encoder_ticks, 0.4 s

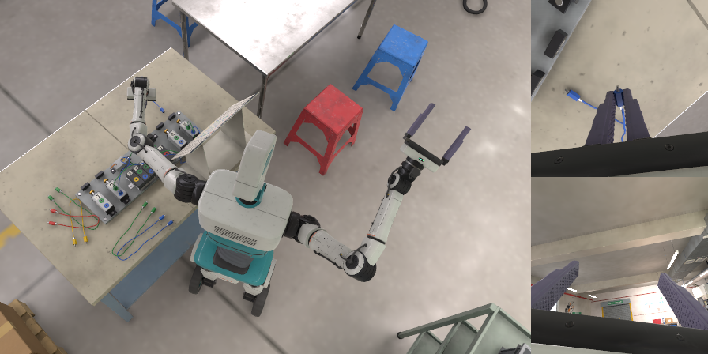R joints 38 144 -17 104 -16 -25 -14, 382 -534 861, 74 -25 63, -13 -96 -23, 128. L joints 58 62 -40 49 58 -82 3, 505 686 92, 16 20 -97, -41 91 12, 14. Torso joints 389. Base. Camera -581 -115 1995, 44 5 -90, 31 -94 10
2484,3687,1849,3229,1871,1766,1888,128,2705,2754,1590,2602,2705,1112,2077,14,389,0,0,2048

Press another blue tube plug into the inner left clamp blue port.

2484,3687,1849,3229,1871,1766,1888,128,2800,2834,1597,2573,2673,1053,1862,0,389,0,0,2048
